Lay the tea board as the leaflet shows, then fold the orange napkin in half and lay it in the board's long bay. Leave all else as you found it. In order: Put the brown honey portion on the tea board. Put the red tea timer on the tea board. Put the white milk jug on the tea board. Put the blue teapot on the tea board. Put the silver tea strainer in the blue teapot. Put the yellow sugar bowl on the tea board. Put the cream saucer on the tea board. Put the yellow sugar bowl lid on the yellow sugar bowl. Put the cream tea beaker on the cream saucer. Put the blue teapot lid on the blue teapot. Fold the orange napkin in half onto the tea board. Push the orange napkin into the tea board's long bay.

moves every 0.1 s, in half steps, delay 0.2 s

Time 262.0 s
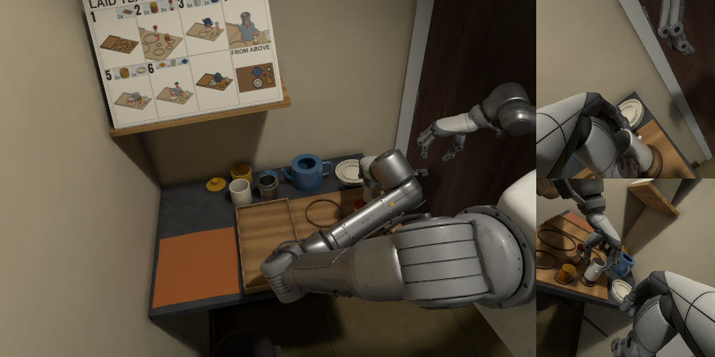C542 R602684461483598504405482527040t514523634i525579635m506579635r489579631e714652418 L555696446498599512512513402037t514476634i525424635m507422635r489453560e491677364

L502506494t500485497
L502512494t500485497
L501514496t500485497e499500496
L501514498t500485497e497500497
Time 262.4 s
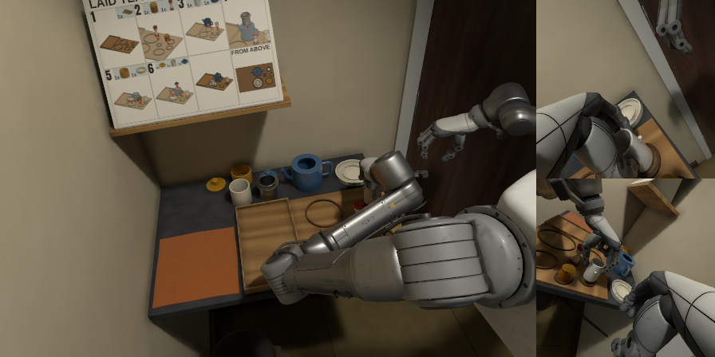C542 R602684461483598504405482527040t514523634i525579635m506579635r489579631e714652418 L555698445498599512512512402037t514476634i526424635m507422635r489453560e491678363

L499512497t500485497e499502497
L499508497t500485497
Lt500485497
Lt500485497
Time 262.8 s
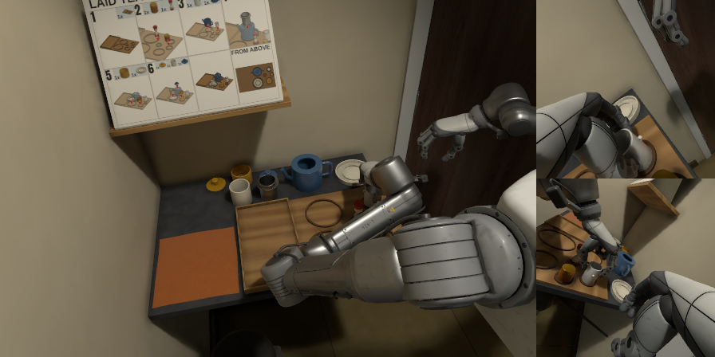C542 R602684461483598504405482527040t514523634i525579635m506579635r489579631e714652418 L555700445498599512512513402037t514476634i526424635m507422635r489453560e491678362

Lt500485497
Lt500488498i499505499m500507498
Lt500496499i500502499m500503499
Lt500501500i500499500m500499500
hold
Lt500501500i500499500m500499500
Lt500501500i500499500m500499500
Lt500503500i500497500m500497500
Lt499506500i500493500m500494500r500501503
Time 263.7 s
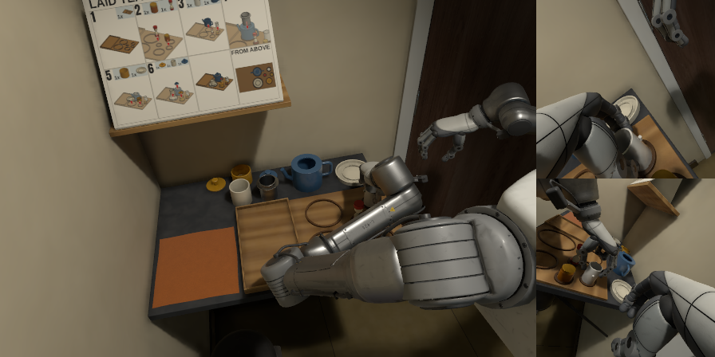C542 R602684461483598504405482527040t514523634i525579635m506579635r489579631e714652418 L555701445498599512512512402042t514478634i527422635m507419635r489453560e491678362

Li499494500m500495500r500501505
Lm500498500r500501506
L499496497t500501500r500501506
L498482499r500501505
L495464503t500501500i500499500m499499500r500502504
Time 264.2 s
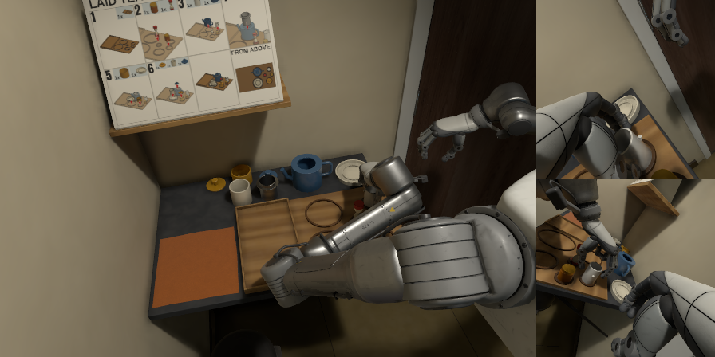C542 R602684461483598504405482527040t514523634i525579635m506579635r489579631e714652418 L555701445498599512512512402053t513484634i526415635m507414635r489454566e491678362

L479448512499498504500t499504500i500495500m499496500r500501503
L459442522497498510500t499507500i500492500m500492500
L435456538494498513500t498510500i500490500m500490500e471448532
L417474549491498516500t498511500i500489500m500489500e464444526
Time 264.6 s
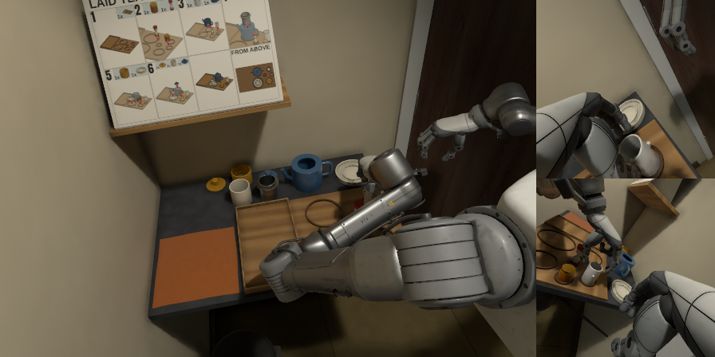C542 R602684461483598504405482527040t514523634i525579635m506579635r489579631e714652418 L552692447496599512513512402057t513486634i526412635m506412635r489456571e489673367

L408484556491498516500t498511500i500489500m500489500e467448523
L406488556493496517500t498511500i500489500m500489500e472450522
L406488556492496518500t498511500i500493501m500489500e478452522
L408488556492498518500t499509499i500494501m500491500e482452524
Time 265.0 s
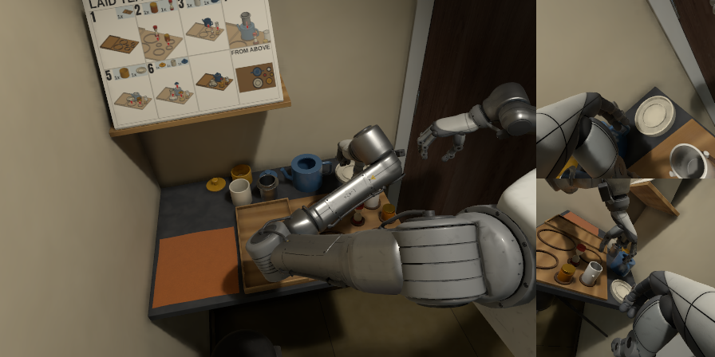C542 R602684461483598504405482527040t514523634i525579635m506579635r489579631e714652418 L534687459485599505513507401085t510499634i526398635m507398636r489456571e482662372

L411488555492498518500i500495500
L414488552493498517500i500496499
L430492540496500513500
L451494528497500510500
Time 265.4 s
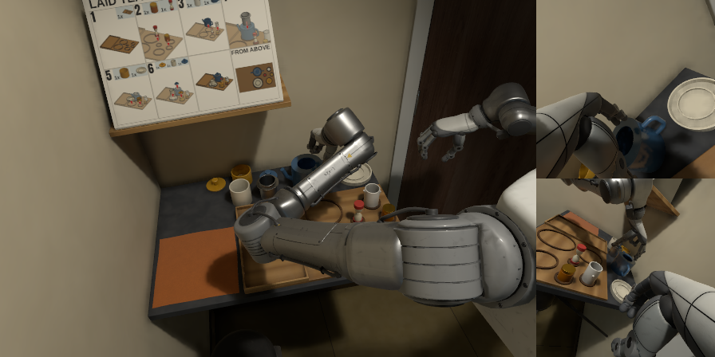C542 R602684461483598504405482527040t514523634i525579635m506579635r489579631e714652418 L511685472471595496515501401104t509510633i526389635m507388636r489456571e479652377

L475496513
L493498502501500503500
hold
hold
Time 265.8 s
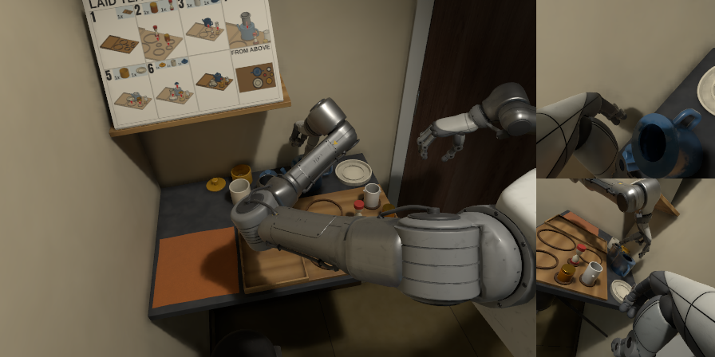C542 R602684461483598504405482527040t514523634i525579635m506579635r489579631e714652418 L504684476467594494515499401104t509510633i526388635m507388636r489456571e478649379

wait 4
L501498498
hold
hold
L516508501
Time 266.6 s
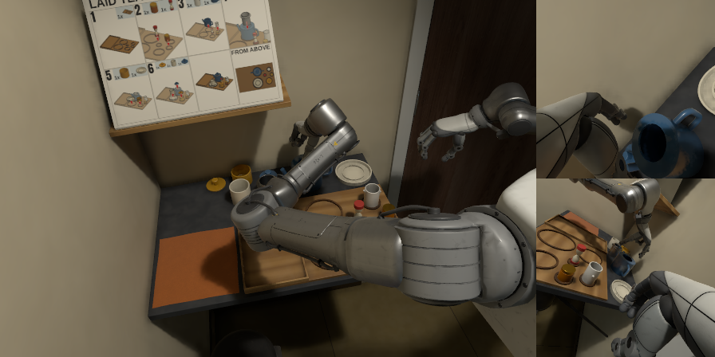C542 R602684461483598504405482527040t514523634i525579635m506579635r489579631e714652418 L504684476466594495515500401104t509510633i526388635m507388636r489456571e479649379

L530518504
L530534504
L520546502
L509546499
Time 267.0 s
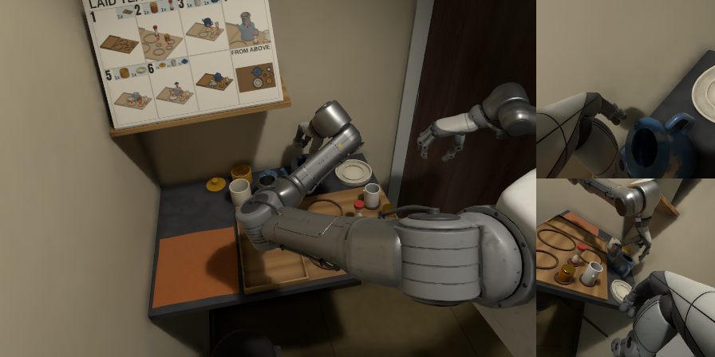C542 R602684461483598504405482527040t514523634i525579635m506579635r489579631e714652418 L509688477466594495515500401104t509510633i526388635m507388636r489456571e482652380

L501540496
L497528497
L499518497
L501508498
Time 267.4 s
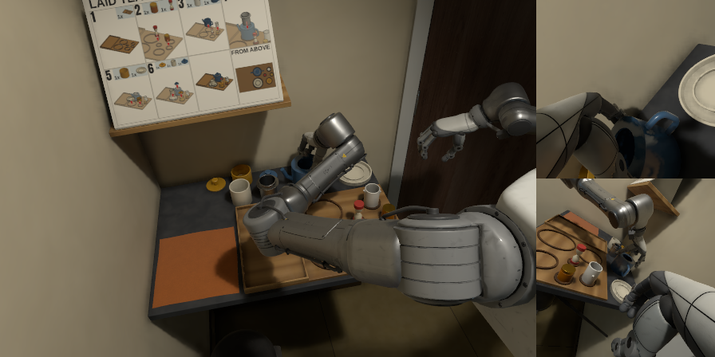C542 R602684461483598504405482527040t514523634i525579635m506579635r489579631e714652418 L510697478466594495515500401104t509510633i526387635m507388636r489456571e484656379

hold
hold
Lt500498501m500503500
Lm500505500
hold
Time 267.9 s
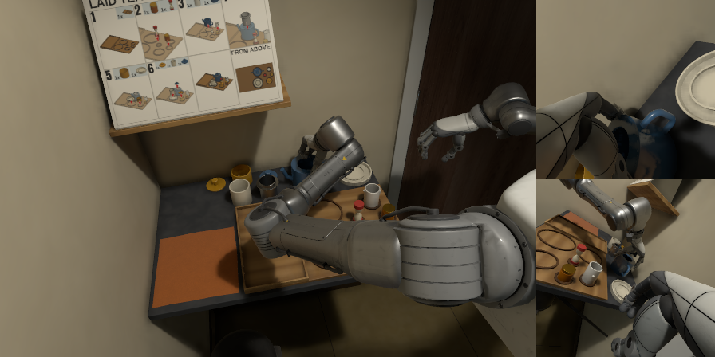C542 R602684461483598504405482527040t514523634i525579635m506579635r489579631e714652418 L510698478466594495515500401104t508512632i526387635m507388636r489456571e484657379

Lm500504500
Lm500504500
Lm500504500
Lt500490503i500503501m500502500
Lt501478504i499509502m500507500r500500497
Lt501467504i499514503m500513500
Lt501466503i499514503m500516499r500500497
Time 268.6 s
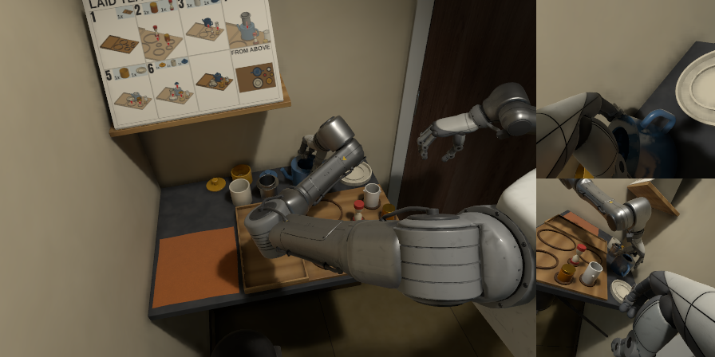C542 R602684461483598504405482527040t514523634i525579635m506579635r489579631e714652418 L510698478466594495515500401104t509511633i526388635m507393635r489456571e484657379

Lt500472503m500518500r500500497
Lt499474502m500519499r500500497
Lt499474502i498513503r500500497
Lt499474502r500499497
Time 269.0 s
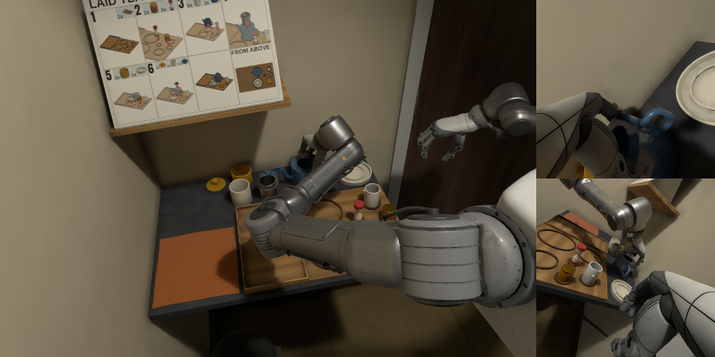C542 R602684462483598504405482527040t514523634i525579635m506579635r489579631e714652418 L510698478466594495515500401096t510503635i526391636m507392635r489456567e484657379

Lt498474502r500499497
L499492496t498474502i498514503m500519500r500499497
L499476496t498474502r500499497e494484506
L501452490t498474502
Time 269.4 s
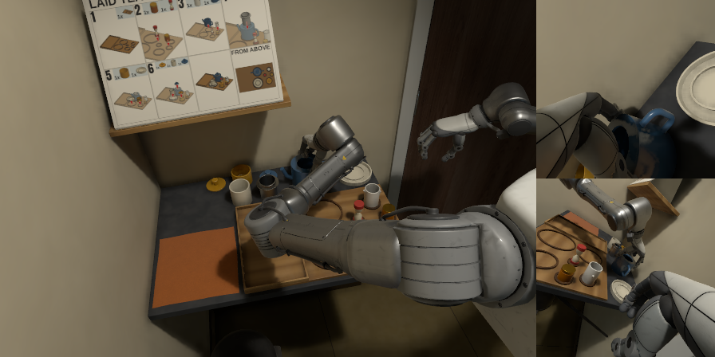C542 R602684461483598504405482527040t514523634i525579635m506579635r489579631e714652418 L510698478466594495515500401096t510503635i526390636m506393635r489455563e484657379

L506432477t498474502r500499499
L511432453t498474502r500499499
L519448428t497474502
L523466411498502499500t497474502
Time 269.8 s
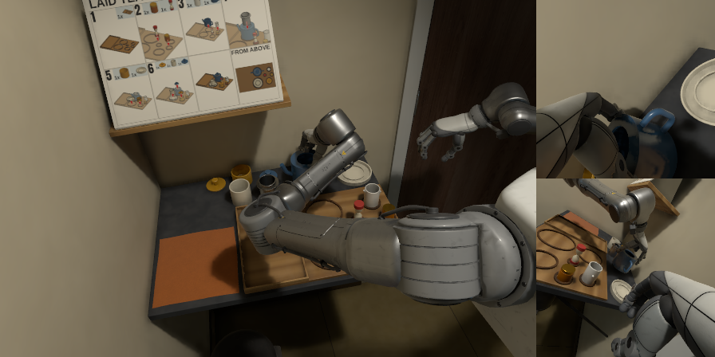C542 R602684462483598504405482527040t514523634i525579635m506579635r489579631e714652417 L511688474466594495515500401096t510504634i526391636m506393636r489454561e480653378

L524478401t497473502m501518499e475510460
L525488399t497473502e477510461
L524496401499500502500t497474502
L521512416t497474502
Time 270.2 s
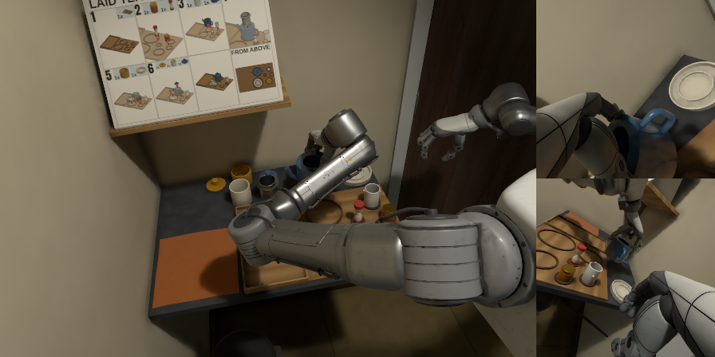C542 R602684461483598504405482527040t514523634i525579635m506579635r489579631e714652417 L515682455467594496514501401096t510504634i526391636m507393636r489453560e475655369

L515534440497502501500t497474502
L510542463t496474502i498512503
L504536482498500499500t496474502
L502522494t496474502
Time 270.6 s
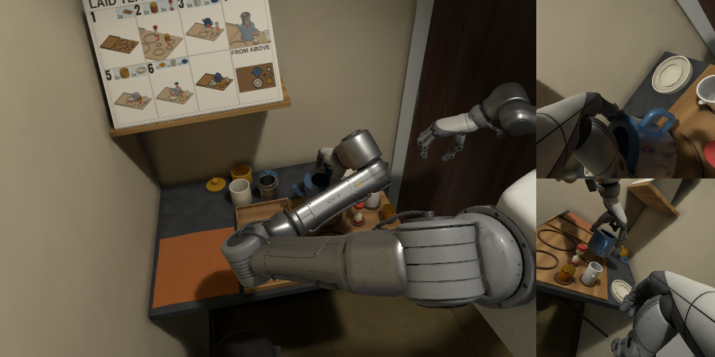C542 R602684461483598504405482527040t514523634i525579635m506579635r489579631e714652418 L519687440466594496512501401096t510504634i527391636m507393636r489453560e473660361

L503510497t496473502i498514503
Lt496473502
Lt496473502
Lt496473502
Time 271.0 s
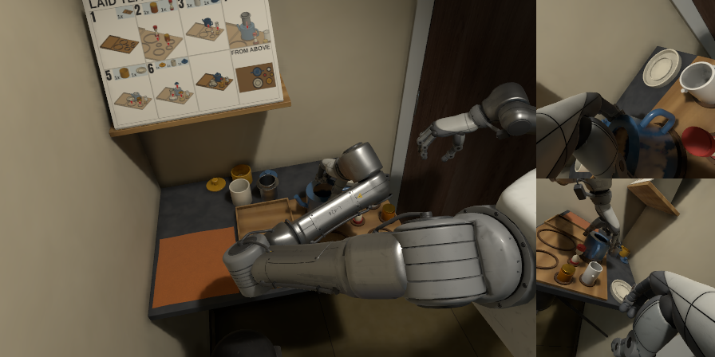C542 R602684462483598504405483527040t514523634i525579635m506579635r489579631e714652418 L520692439466594496513500401096t510505634i527391636m507394636r489453560e474662360

Lt496473502
L499496497t496473502i498512503
L499494497t496473502
Lt496474502
Lt496473502
Lt496472502m500516499
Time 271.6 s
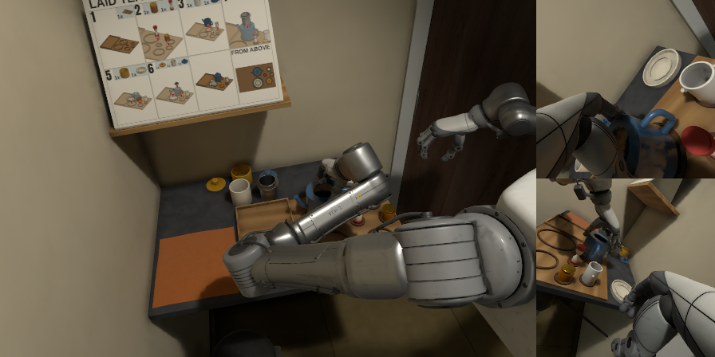C542 R602684461483598504405483527040t514523634i525579635m506579635r489579631e714652418 L519691439466594496513500401097t509505634i527391636m507394636r489453560e473662360

Lt496472502
Lt496472502
L500500500t496472502
L501504503t496471502i497512502
L501510503t496471502
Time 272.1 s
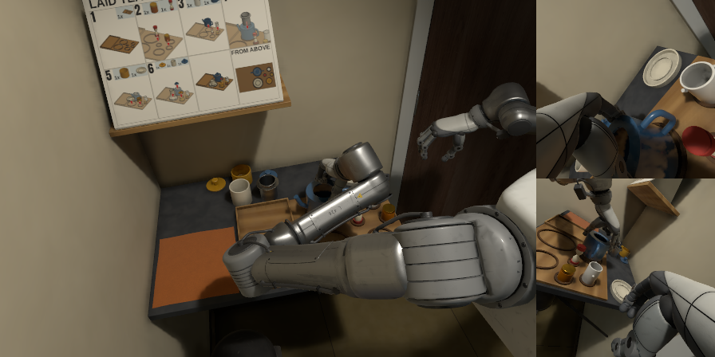C542 R602684461483598504405483527040t514523634i525579635m506579635r489579631e714652418 L519692439466594496513500401097t509506634i527392636m507395636r489453560e474662360

L500512500t496471502
L501512498t496470503m501513500
L501508498t496470503i498511503
L501504498t496470502
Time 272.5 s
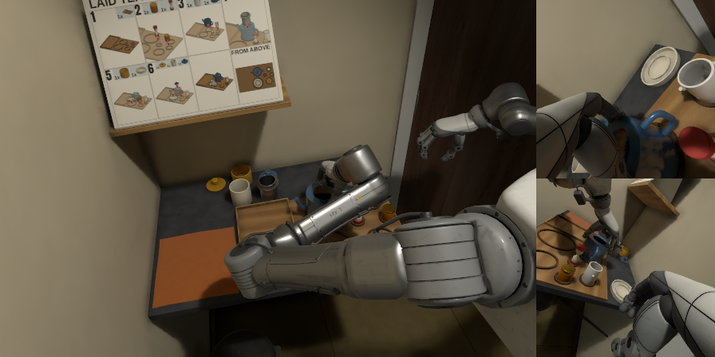C542 R602684461483598504405483527040t514523634i525579635m506579635r489579631e714652418 L520695439466594496513500401097t509507633i527392636m507396636r489453560e474663359

Lt496470502i498510502
Lt496471502m501515499
Lt495472502m501516499
L499500497t496480503i498507502m501513500
Lt499493501i499502501m500504500
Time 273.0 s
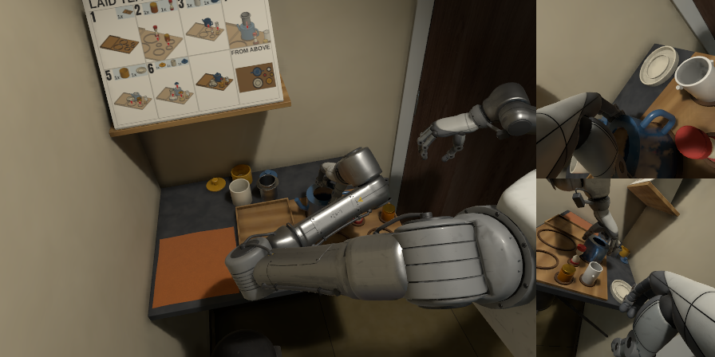C542 R602684461483598504405482527040t514523634i525579635m506579635r489579631e714652418 L520696439466594496513500401096t509506634i527392636m507394636r489453560e474663359

Lt500499500i500499500m500499500
Lt500499500
Lt500499500m500499500
Lt500499501m500499500
Lt500500501m500497500
hold
